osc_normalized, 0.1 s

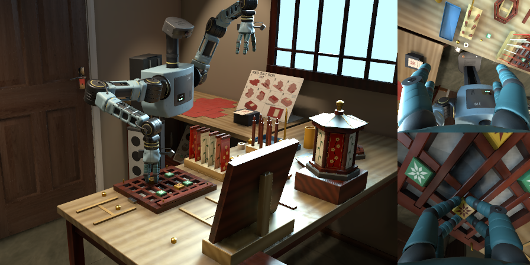R 246 -515 38, -1 0 -100, 40 -91 0, 6, tips 19 -11 131, 19 11 131, -19 11 131, -19 -10 131. L 396 113 503, 0 0 -100, 0 -100 0, 112, tips 19 66 131, 19 -66 131, -19 -66 131, -19 66 131. Base. Camera 1138 -1913 765, -42 86 -30, 90 44 2

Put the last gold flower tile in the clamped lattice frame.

[0.000, -0.001, -0.005, 0.000, 0.000, 0.000, 1.00, 0.000, -0.022, 0.009, 0.000, 0.035, 0.013, 0.000, 0.031, 0.013, 0.000, -0.032, 0.012, 0.000, 0.000, 0.000, 0.000, 0.000, 0.000, -1.00, 0.000, 0.000, 0.000, 0.000, 0.000, 0.000, 0.000, 0.000, 0.000, 0.000, 0.000, 0.000, 0.000, 0.000, 0.000]
